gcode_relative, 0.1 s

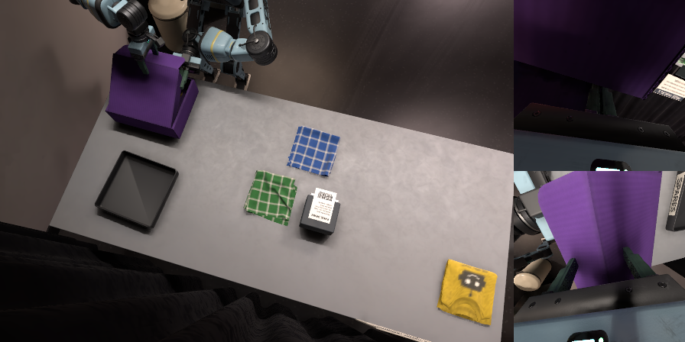R 537 8 1018, 14 1 -99, 99 1 14, 83. L 562 114 937, 100 9 0, -9 98 -15, 2. Base. Camera 1167 643 2142, -28 -12 -95, -28 96 -4

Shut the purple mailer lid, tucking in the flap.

T2 G91 G1 X0.0 Y1.1 Z-0.1 A0.0 B0.0 C-0.5 S30.2
